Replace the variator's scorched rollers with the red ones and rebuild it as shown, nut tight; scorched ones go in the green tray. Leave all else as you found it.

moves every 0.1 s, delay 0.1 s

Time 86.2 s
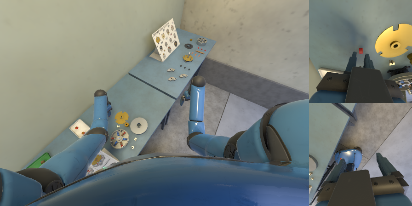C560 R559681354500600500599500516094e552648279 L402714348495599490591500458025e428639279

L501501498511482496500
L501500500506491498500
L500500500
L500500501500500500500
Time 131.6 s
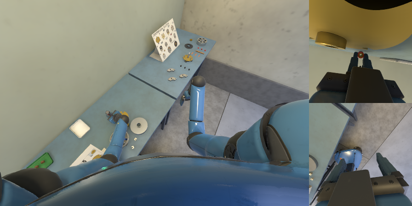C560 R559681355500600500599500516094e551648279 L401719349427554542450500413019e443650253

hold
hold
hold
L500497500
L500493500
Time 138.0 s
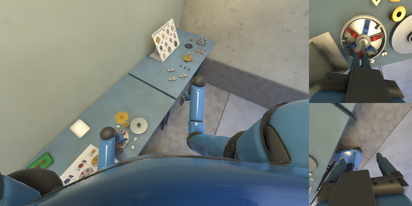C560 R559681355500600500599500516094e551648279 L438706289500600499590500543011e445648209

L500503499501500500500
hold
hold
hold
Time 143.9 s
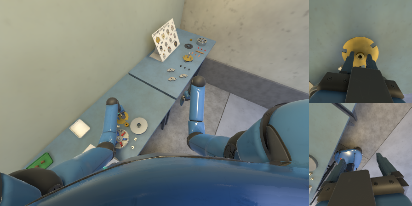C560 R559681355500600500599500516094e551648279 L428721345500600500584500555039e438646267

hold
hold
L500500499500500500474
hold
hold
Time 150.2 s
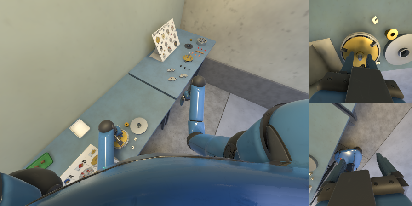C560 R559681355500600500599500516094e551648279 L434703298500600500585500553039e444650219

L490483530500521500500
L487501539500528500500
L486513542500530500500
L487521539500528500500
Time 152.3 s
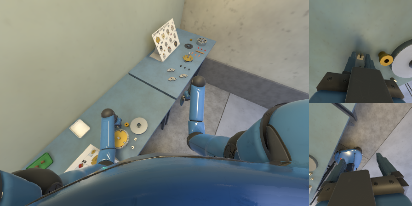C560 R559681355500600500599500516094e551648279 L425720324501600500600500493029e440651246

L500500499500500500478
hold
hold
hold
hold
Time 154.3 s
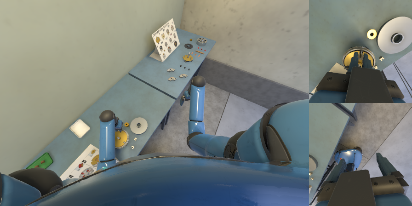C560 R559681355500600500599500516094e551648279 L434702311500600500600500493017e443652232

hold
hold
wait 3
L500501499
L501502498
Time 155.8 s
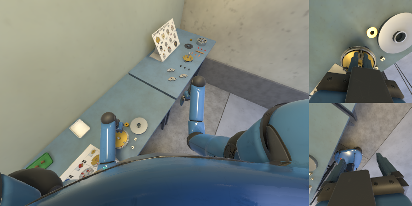C560 R559681355500600500599500516094e551648279 L435704310501600500600499492017e443652231

L499501501500499499500
L499502501500499498500
L499503501500500498500
L499503501500500499500
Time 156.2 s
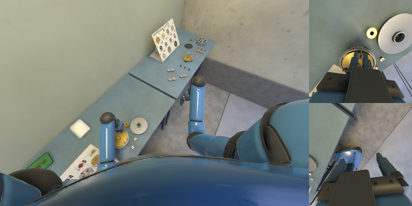C560 R559681355500600500599500516094e551648279 L435705310504600500600496493017e443652231

L499503501
L499503501500500500500
L499503500500500501500
L499503500500500502500
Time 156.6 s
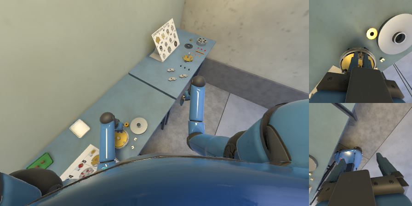C560 R559681355500600500599500516094e551648279 L435706310504600500600495492017e443652232

L500503499500500503500
L500503499500500503500
L500502500500500502500
hold
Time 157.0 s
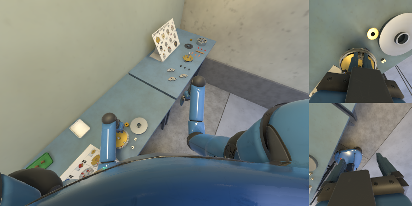C560 R559681355500600500599500516094e551648279 L435707310501600500600499493017e443652231

L500500500
hold
hold
L500500500500500500512
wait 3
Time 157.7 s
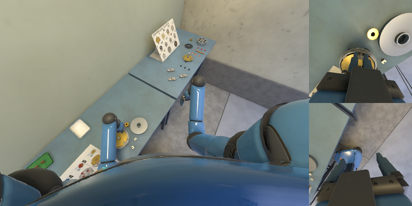C560 R559681355500600500599500516094e551648279 L435708310500600500600500493024e443652231

hold
hold
L500498499
L500496499
L500493500
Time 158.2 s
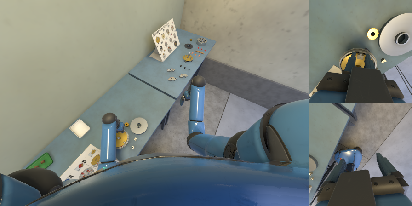C560 R559681355500600500599500516094e551648279 L435707310500600500600500493029e443652231

L501490500500499500500
L506489497500493500500
L513489494500485500500
L523490490500475500500
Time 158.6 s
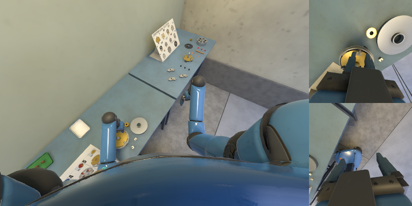C560 R559681355500600500599500516094e552648279 L437703309500600500600500500029e443652230

L531493487500466500500
L535497485500461500500
L536501485500460500500
L533506486500462499500
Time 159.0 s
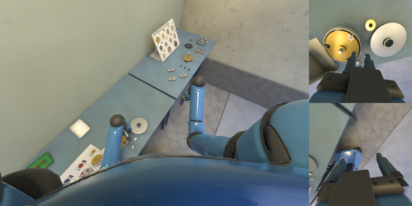C560 R559681355500600500599500516094e551648279 L450701304499600500587501550029e441651226

L528513488500467499500
L519529492500478499500
L511541495500488499500
L505529498500495499500
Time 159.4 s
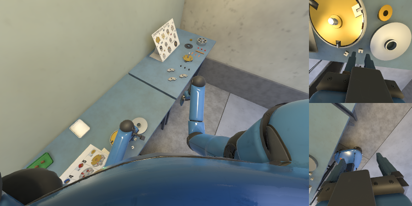C560 R559681355500600500599500516094e551648279 L461710299500600500559500581029e439651223

hold
L500501500
L500500499500500500500
hold
hold
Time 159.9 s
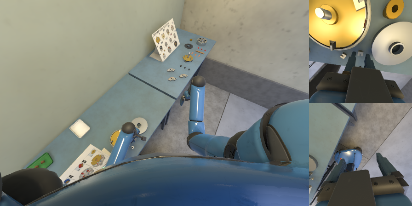C560 R559681355500600500599500516094e551648279 L462715299500600500557500582029e438651223

hold
L500506500
L500512500
L500512500
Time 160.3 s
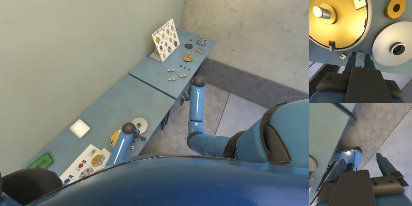C560 R559681355500600500599500516094e551648279 L462717299500600500557500582029e438651223

L500509499
L500506500
L500503500
L500501500
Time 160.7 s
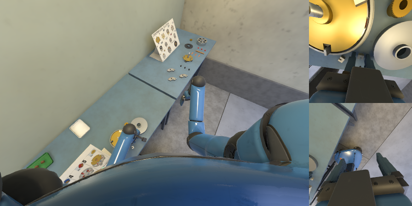C560 R559681355500600500599500516094e551648279 L462720299500600500557500582029e438651223

L500500500500500500479
hold
hold
hold
hold
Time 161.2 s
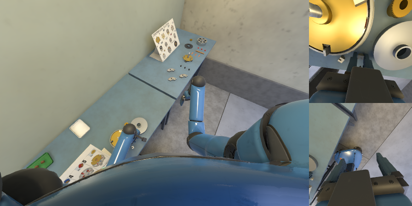C560 R559681355500600500599500516094e551648279 L462721299500600500557500582018e439651223

hold
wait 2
L500495499
L499488499
L495473498
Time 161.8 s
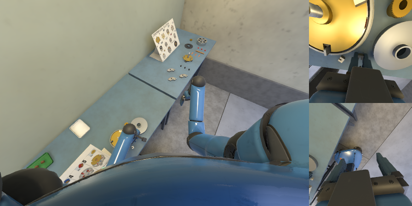C560 R559681355500600500599500516094e551648279 L462720299500600500557500582017e438651223

L490458495
L484455492
L479461490
L474479487
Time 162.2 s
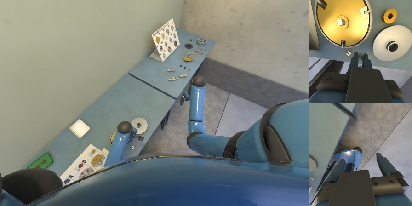C560 R559681355500600500599500516094e551648279 L456702296501600500557499582017e439650218

L472497487
L476507489
L483510492
L492509496
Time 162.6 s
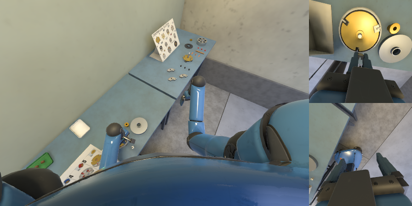C560 R559681355500600500599500516094e551648279 L446700292501600500557500582017e441649213

L498506499
hold
hold
hold
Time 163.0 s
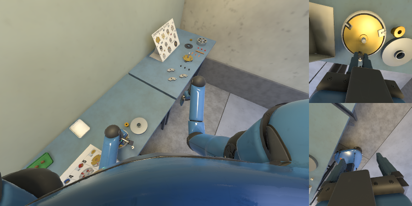C560 R559681355500600500599500516094e551648279 L444703291500600500557500582017e441648211

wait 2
L499500500
L498501500
L498502500
L500502500
L501502500
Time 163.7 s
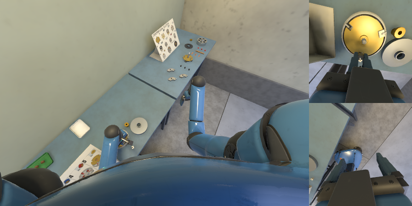C560 R559681355500600500599500516094e551648279 L444703291500600500557500582017e442648211

L501501501
hold
L501501502
hold
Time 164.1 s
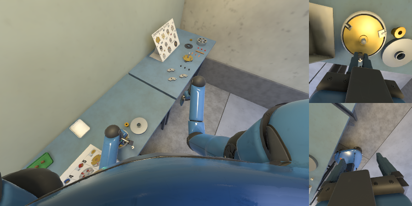C560 R559681355500600500599500516094e551648279 L444704291500600500557500582017e442648211

L501501501499500501500
L501502500497500502500
L501502500496500503500
L501502500496500503500
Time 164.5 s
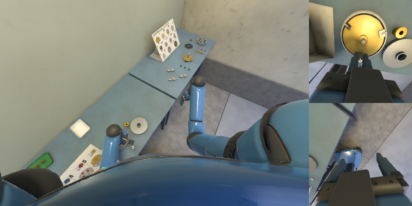C560 R559681355500600500599500516094e552648279 L444705291498600497557503582017e441649213

L501503500
L501503500499500501500
L501502500500500500500
L500503500501500499500
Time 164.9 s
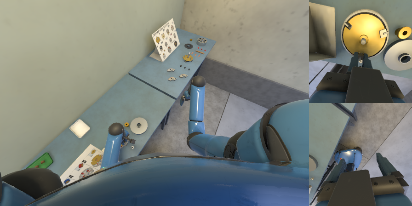C560 R559681355500600500599500516094e551648279 L445706291495600493556509582017e441649215

L500503500503500498500
L500503500504500497500
L500502500505500497500
L499501500504500498500
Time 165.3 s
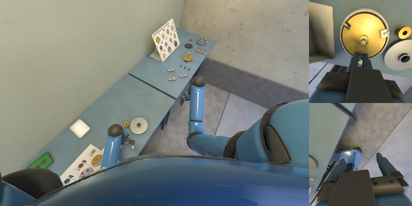C560 R559681355500600500599500516094e551648279 L444707291498600496557504582017e441649213

L499500500502500499500
hold
hold
L500500499500500500512
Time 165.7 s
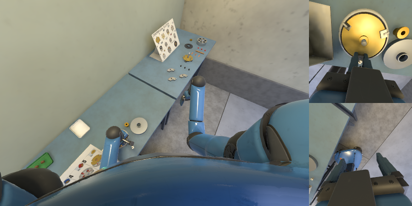C560 R559681355500600500599500516094e551648279 L444707291500600500557500582017e441648211

hold
L500500500
hold
hold
hold
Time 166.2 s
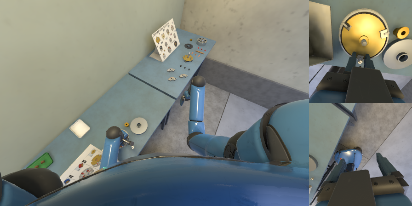C560 R559681355500600500599500516094e551648279 L444707291500600500557500582029e441648211

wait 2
L500498500
L500496499
L500493499
L501491499500498500500
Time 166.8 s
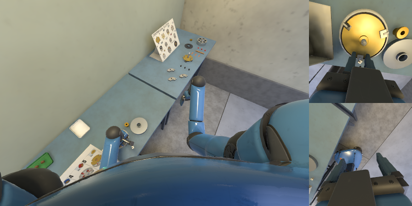C560 R559681355500600500599500516094e551648279 L444707291500600500557500582029e441648211

L504490499500491500500
L509491496499481500500
L515493493500468500500
L519495491500458500500
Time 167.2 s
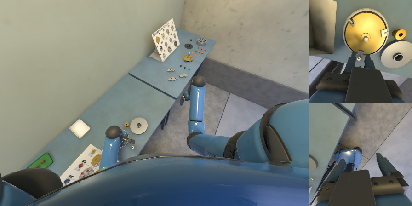C560 R559681355500600500599500516094e551648279 L447702289500600500538500593029e439648209

L520499490500454499500
L520504490500455499500
L516516492500464500500
L511526495500475500500
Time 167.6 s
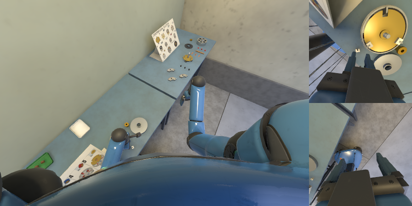C560 R559681355500600500599500516094e551648279 L455702286500600500479500598029e435647208

L506526497500486499500
L502520499
L500513500
L500507501
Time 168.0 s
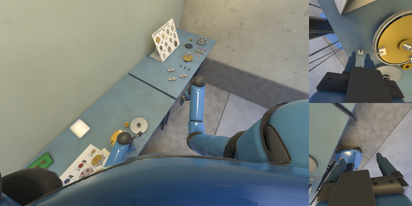C560 R559681355500600500599500516094e551648279 L458713284500600500456500590029e434647208

L500503500
hold
hold
hold
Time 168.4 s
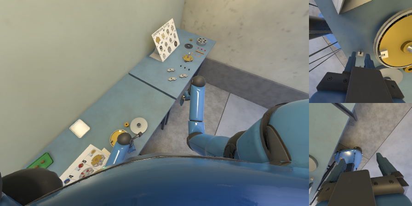C560 R559681355500600500599500516094e551648279 L458715284500600500457500590029e434647208

hold
L501506500
L501512500
L500512500
L500508500
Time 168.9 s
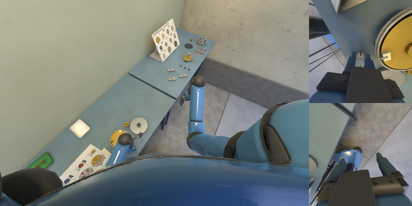C560 R559681355500600500599500516094e551648279 L458718284500600500457500590029e434647209

L500505500
L500503500
hold
hold
